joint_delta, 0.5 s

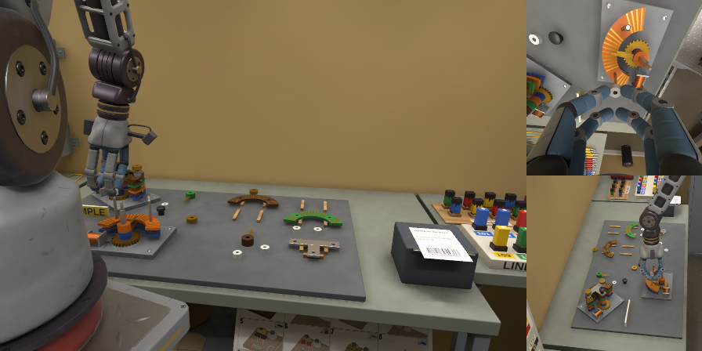R joints -30 33 121 26 28 162, 617 280 130, -9 19 -98, -91 -42 0, 13, tips 19 -12 146, 18 16 147, -18 9 145, -18 -9 145. Torso joints 498. Base. Camera 84 -312 388, 87 38 -31, 40 -92 1

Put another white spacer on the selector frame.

R500504500503497496488t500505498i500495498m500500499r500500500 B500500500
